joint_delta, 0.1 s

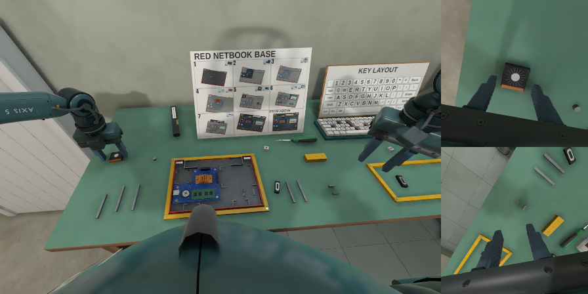R joints 76 91 -69 124 -86 95 75, 325 -392 974, 0 0 -100, 66 75 0, 39. L joints 101 48 -125 84 -79 64 39, 511 322 845, 0 0 -100, 12 -99 0, 59. Torso joints 374. Base. Head -5 48. Camera 108 -7 1300, 67 -6 -74, -9 -100 0

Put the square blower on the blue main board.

L489497499496495489502500 B500500500
